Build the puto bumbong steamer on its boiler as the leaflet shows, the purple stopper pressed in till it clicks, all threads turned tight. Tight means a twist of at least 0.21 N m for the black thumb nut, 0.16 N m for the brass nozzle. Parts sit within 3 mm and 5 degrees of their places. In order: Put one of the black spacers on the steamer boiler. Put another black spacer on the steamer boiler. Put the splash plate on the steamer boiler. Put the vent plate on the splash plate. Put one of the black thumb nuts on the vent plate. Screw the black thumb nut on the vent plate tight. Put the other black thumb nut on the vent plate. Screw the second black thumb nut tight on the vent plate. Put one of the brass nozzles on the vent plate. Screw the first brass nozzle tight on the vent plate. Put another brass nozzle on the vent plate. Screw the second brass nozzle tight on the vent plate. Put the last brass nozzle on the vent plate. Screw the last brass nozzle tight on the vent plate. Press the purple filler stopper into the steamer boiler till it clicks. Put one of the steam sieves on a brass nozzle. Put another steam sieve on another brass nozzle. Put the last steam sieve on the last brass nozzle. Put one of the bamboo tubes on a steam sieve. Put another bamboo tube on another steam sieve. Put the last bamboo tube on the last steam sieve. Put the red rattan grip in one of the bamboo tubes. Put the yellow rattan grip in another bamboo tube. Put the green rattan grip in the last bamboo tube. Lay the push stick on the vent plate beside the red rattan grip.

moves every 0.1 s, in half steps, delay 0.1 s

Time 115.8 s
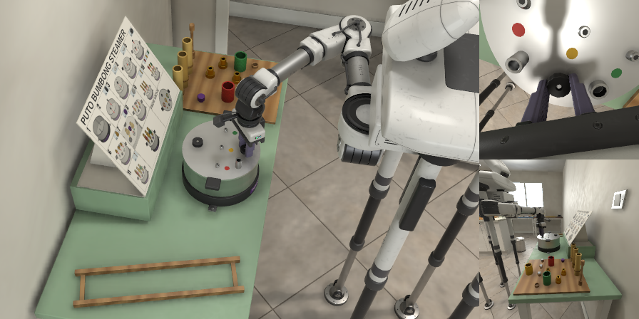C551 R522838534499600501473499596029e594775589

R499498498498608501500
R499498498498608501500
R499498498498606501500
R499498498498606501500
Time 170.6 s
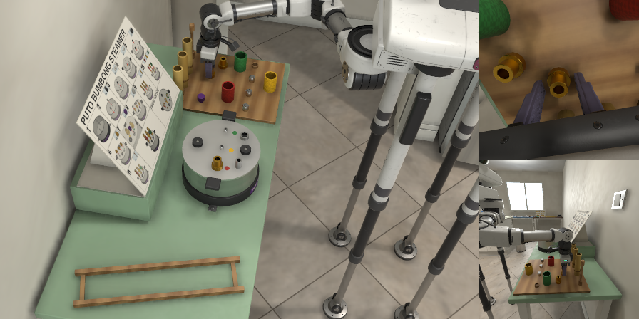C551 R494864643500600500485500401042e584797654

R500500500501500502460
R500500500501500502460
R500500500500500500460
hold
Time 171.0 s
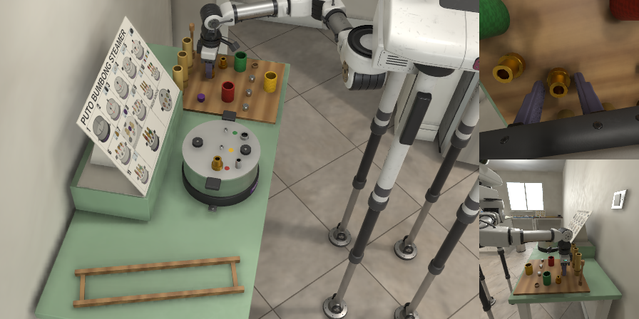C551 R494864643499600500485500401042e584797654

hold
hold
R500500500500500500466
hold
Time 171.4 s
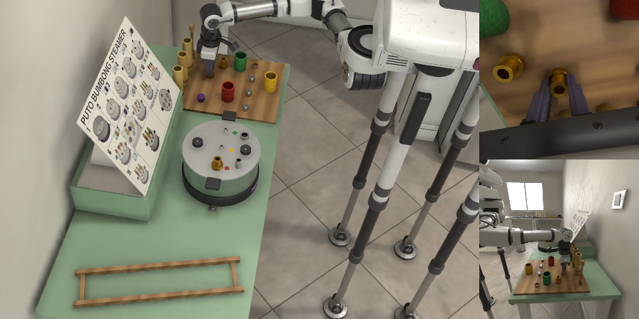C551 R494864643500600500485500401022e584797654

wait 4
R501476493500498500500
R501452484500496500500
R506440460500488500500
R508442432500478500500
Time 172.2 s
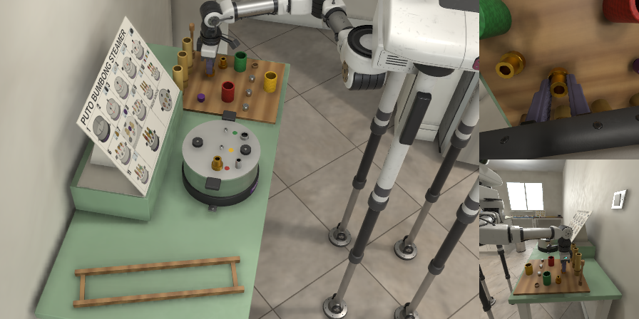C551 R494858641499600500487500401022e584793655

R509444414500474500500
R511446406499472498500
R512450402499470498500
R511456400500468500500
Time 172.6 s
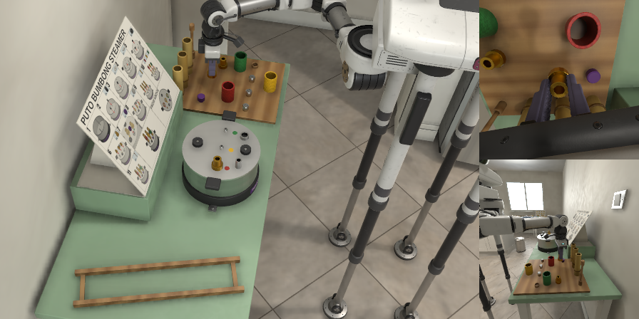C551 R496846622499600500507500400022e580787654

R512460397500468500500
R511460396500468500500
R511460396499470498500
R512462397499470498500
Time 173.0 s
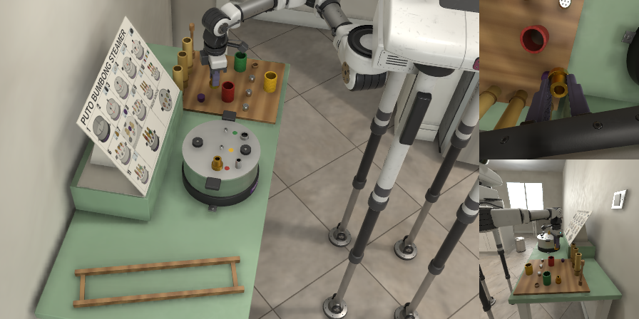C551 R498837600499600501531501405022e571782651

R512464397498468501500
R511468396498468501500
R511470396500468500500
R513474395500468500500
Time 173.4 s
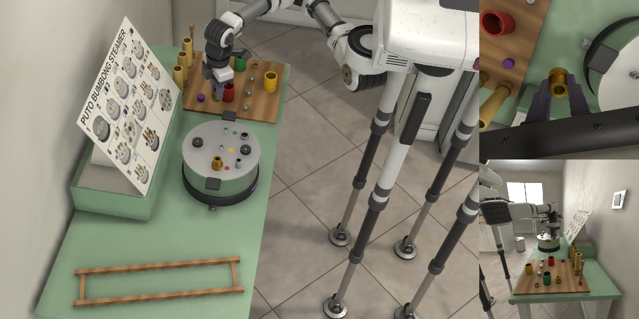C551 R501829577499600500552500415022e558777645

R512478393500466500500
R512480393500466500500
R511480396500468500500
R512482402497472499500
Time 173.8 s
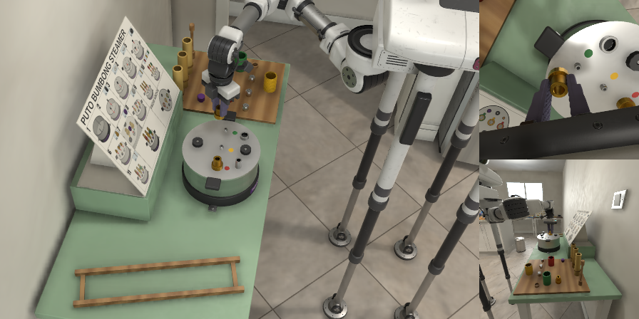C551 R503825554499600501572501430022e542774633

R509488416497476499500
R507498435500480500500
R504512461500488500500
R500520482498494501500
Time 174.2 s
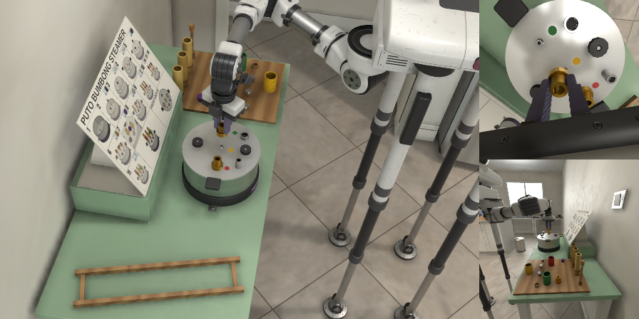C551 R505823537500600500582500443022e533773623

R499514494
hold
hold
R501500502
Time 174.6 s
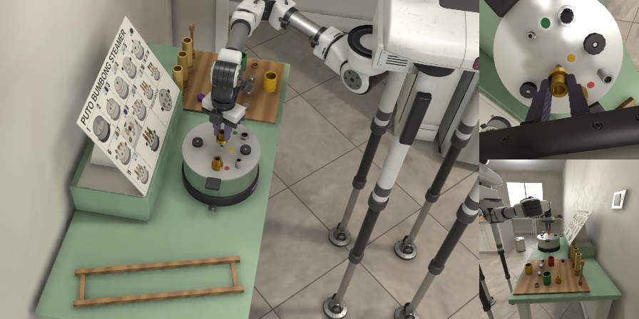C551 R505826536499600499583500445022e532774622

hold
hold
hold
R500516500e498500501
R500532500502500499500
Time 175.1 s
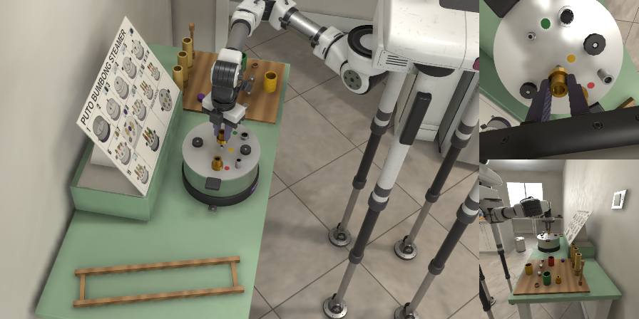C551 R505826536499600499583500445022e532774623

R500532500
R500524500
R500518500
R500514500
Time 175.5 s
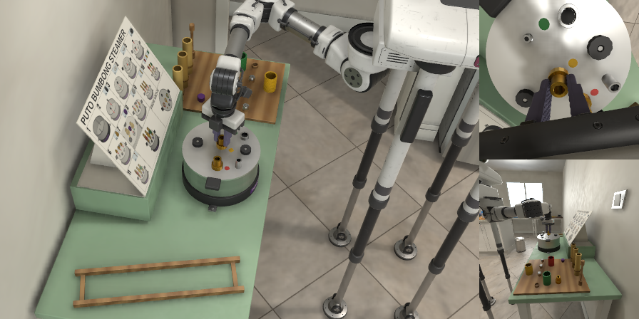C551 R505833536500600500583500445022e532777622

R500508500
hold
hold
R502502499498544501500
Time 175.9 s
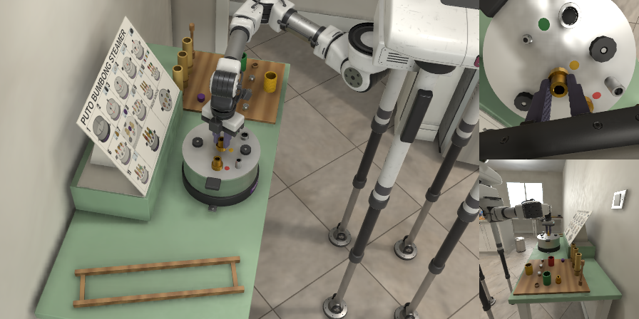C551 R505834536500600500583501445022e532777623

R502502499498590501500
R502502499500608500500
R502502499500610500500
R502502499500610500500
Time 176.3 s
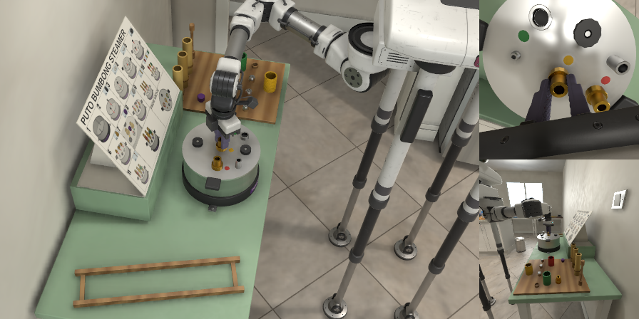C551 R505834536499600500536500407022e532774623

R502502499500610500500
R502502499500610500500
R501502497500610500500
R501502497500612500500
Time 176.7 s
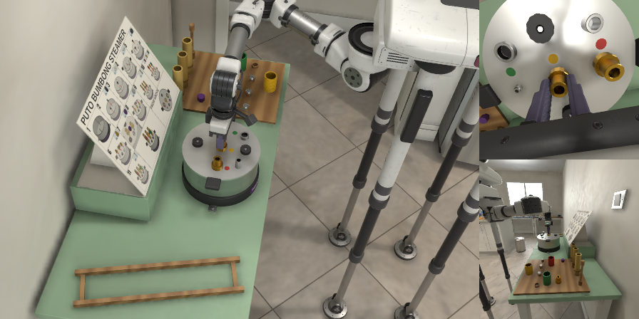C551 R505834536500600500457500410022e532771622

R501502497498612501500
R501502497498610501500e503492501
R501502497500610500500
R501502497500610500500
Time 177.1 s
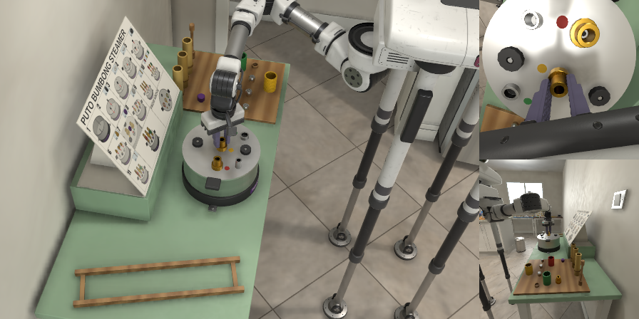C551 R505834536500600500405500470022e533768622

R501500497500610500500
R501500497500610500500
R501500497500610500500
R501500497500610500500
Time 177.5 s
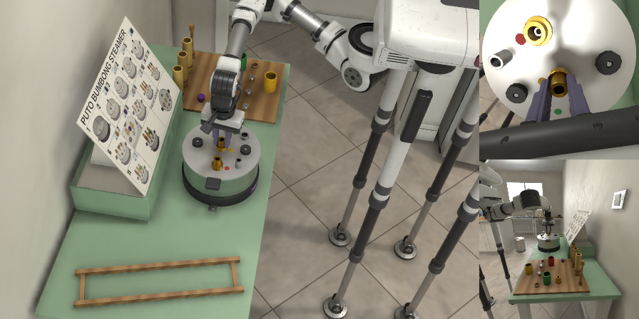C551 R505834536500600500412500548022e534763621

R501500497500610500500
R499500498500610500500
R499500498500612500500
R499500498500612500500e503478492
